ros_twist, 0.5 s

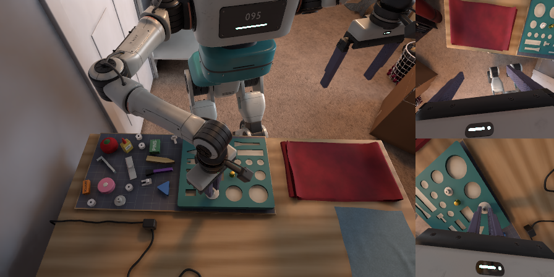R 537 -218 58, 0 0 -100, 56 -83 0, 18. L 380 213 249, 0 0 -100, 0 -100 0, 128. Camera 786 -287 702, -55 13 -83, 23 97 0

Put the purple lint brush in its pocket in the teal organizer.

right_twist: {linear: {x: -0.149, y: -0.194, z: 0.036}, angular: {x: 0.00, y: -0.01, z: 1.17}}
right_gripper: {position: 0.018}
left_twist: {linear: {x: 0.000, y: 0.000, z: 0.000}, angular: {x: 0.00, y: 0.00, z: 0.00}}
left_gripper: {position: 0.128}
